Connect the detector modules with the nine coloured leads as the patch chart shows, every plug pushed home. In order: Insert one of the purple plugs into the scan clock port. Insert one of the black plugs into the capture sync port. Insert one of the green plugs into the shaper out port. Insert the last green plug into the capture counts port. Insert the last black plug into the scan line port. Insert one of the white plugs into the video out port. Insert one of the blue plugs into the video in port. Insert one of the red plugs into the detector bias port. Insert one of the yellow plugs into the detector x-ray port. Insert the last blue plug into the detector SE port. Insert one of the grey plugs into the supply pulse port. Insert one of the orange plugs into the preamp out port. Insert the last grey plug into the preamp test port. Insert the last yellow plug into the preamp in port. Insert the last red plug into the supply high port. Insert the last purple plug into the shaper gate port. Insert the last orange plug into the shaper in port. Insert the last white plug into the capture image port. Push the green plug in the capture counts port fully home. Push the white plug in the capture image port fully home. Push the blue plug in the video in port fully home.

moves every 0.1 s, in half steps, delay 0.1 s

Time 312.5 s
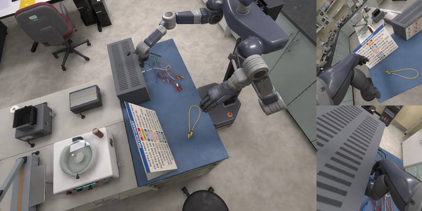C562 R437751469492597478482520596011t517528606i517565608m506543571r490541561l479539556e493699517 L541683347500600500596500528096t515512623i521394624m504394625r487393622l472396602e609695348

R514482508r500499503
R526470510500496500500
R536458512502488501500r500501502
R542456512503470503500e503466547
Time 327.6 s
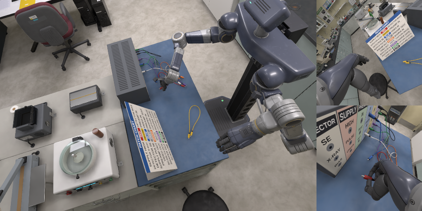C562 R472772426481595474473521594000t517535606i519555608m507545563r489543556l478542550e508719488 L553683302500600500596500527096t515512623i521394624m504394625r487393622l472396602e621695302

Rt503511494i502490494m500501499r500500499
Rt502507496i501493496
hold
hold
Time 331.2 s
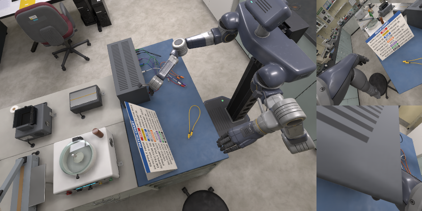C562 R451774419484596477482520596000t517536605i519557607m507545563r490543556l478542550e507715468 L553682303500600500596500527096t515512623i521394624m504394625r487393622l472396602e620695302

hold
hold
hold
R505498504
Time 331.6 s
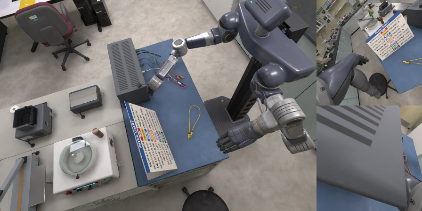C562 R450774419483596477482520596000t515536605i519557608m507545563r490543556l478542550e507715468 L553683303500600500596500527096t515512623i521394624m504394625r487393622l472396602e620695302

R516498509
R516500509
Rt502515492i503485491
Rt502516490i504484489
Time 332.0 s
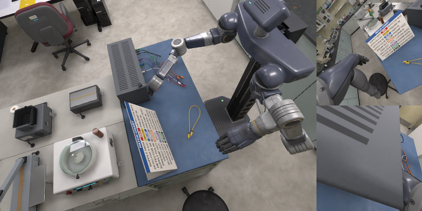C562 R451774419483596476481520596000t517536605i519556608m507545563r490543556l478542550e507715471 L552683302500600500596500527096t515512623i521394624m504394625r487393622l472396602e621695302

hold
hold
R498500499t502517490
R489498495
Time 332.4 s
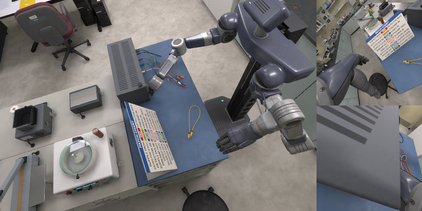C562 R451774420483596476481520596000t517536606i519556608m507545563r490543556l478542550e507715471 L553683302500600500596500527096t515512623i521394624m504394625r487393622l472396602e621695302

R487498494t502515492i503485491
R486498492t504515491i504484490
Rt505516491i504483489
Rt505516491
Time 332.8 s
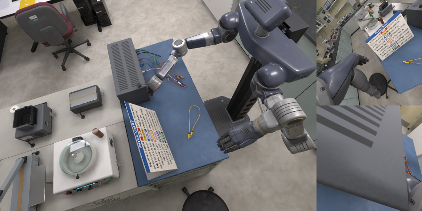C562 R450774419484596477482520596000t514536605i519556608m507545563r490543556l478542550e508715468 L553682303500600500596500527096t515512623i521394624m504394625r487393622l472396602e621695302

R491498495
hold
R493498496
R504498501
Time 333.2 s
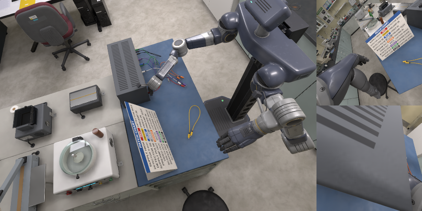C562 R450774419484596477482520596000t514537605i518557608m507545563r490543556l478542550e507715467 L553682303500600500596500527096t515512623i521394624m504394625r487393622l472396602e620695302

R512500508
R512500508
Rt503515492i503485491
Rt503516491i503484490
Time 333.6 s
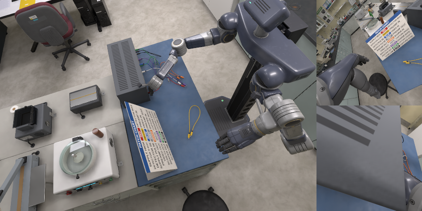C562 R450774420483596476481520596000t516536605i519556608m507545563r490543556l478542550e507716470 L552683302500600500596500527096t515512623i521394624m504394625r487393622l472396602e621695302

Rt503516490i504483489
Rt502513493i502487492
Rt500505498i500495498
Rt500499500i500501500
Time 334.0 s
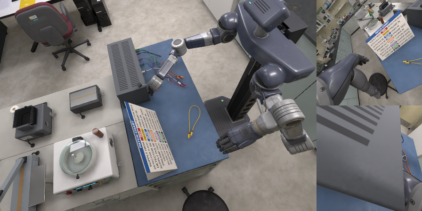C562 R450774420483596477481520596000t516536606i519556608m507545563r490543556l478542550e507716470 L553683302500600500596500527096t515512623i521394624m504394625r487393622l472396602e621695302

Rt500498500i500502500
Rt500497500i500503499
Rt500496500i500504499
Rt500493501i499508499m500499505r500498504l501498504
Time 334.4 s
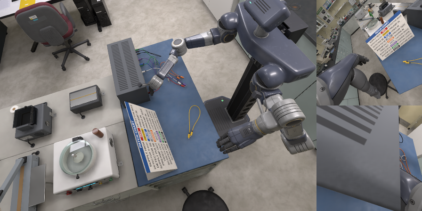C562 R451774420484596477482520596004t517533606i519558608m507545563r490543556l478542550e507716471 L553683303500600500596500527096t515512623i521394624m504394625r487393622l472396602e621695302

Rt501496500i499506500m500498507l501497504
Rt501499500m500499509r500498507l500499504
Rr500500504l500499502
R503496503m500501504r500500502l500500502
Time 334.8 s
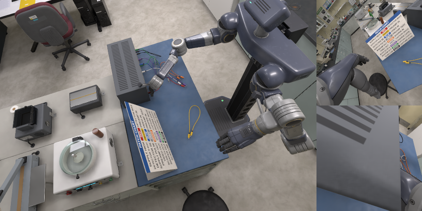C562 R451774420484596477482520596011t517528606i518565607m507543570r490541560l478540554e507716471 L553683303500600500596500527096t515512623i521394624m504394625r487393622l472396602e621695302

R509490505r500500502
R515480506r500500502l501500502e497488512
R526468503500498500500r500500502e496482515
R538458496500492500500r500500502l501500502
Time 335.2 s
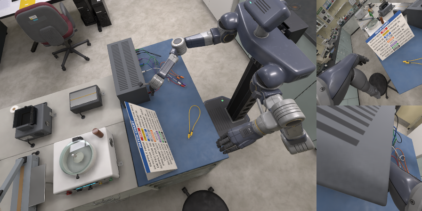C562 R453772420483596477482520596011t518528606i518565607m507544574r490541564l478539556e507715472 L553683302500600500596500527096t515512623i521394624m504394625r487393622l472396602e621695302

R554460478504480501500l500500502
R570472460505466504500
R583488441507452506500
R591502428509442507500e500496477
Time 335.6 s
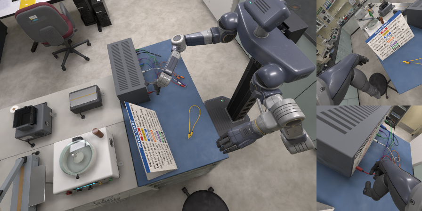C562 R464764415485596476467518593011t518529606i518565607m507544574r490541566l478539559e506712475 L553683303500600500596500527096t515512623i521394624m504394625r487393622l472396602e621695302

R597512424508436509500l501500501e501494467
R599514422507434510500e503500468
R599514422506432510500e505500462
R597514424504434509500e506496458
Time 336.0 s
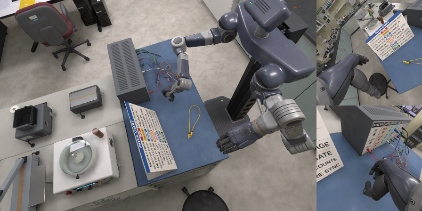C562 R485766398490597477427509568011t518529606i518565607m507544574r490541566l479539560e507712469 L553683302500600500596500527096t515512623i521394624m504394625r487393622l472396602e621695302

R591512428502444509500
R581510436500454508500
R559508452500470506500
R537506473499486502500
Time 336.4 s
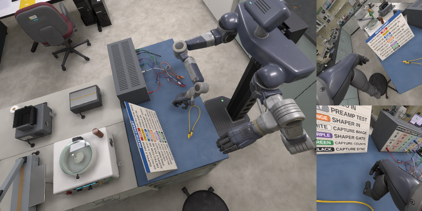C562 R505769382493597475405501531011t518529606i518565607m507544574r490541566l479539560e508712459 L553683302500600500596500527096t515512623i521394624m504394625r487393622l472396602e620695302

R518502488
R506498500498498499500
R501498502e498490501
Re498490499
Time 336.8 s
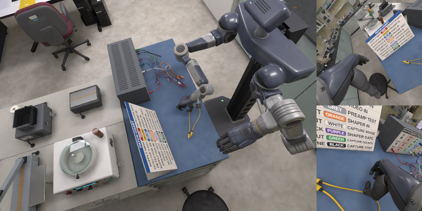C562 R510770378494597475403500524011t518529606i518565607m507544574r490541566l479539560e510713456 L553683303500600500596500527096t515512623i521394624m504394625r487393622l472396602e620695302

hold
B500501500
B500508500
B500520500
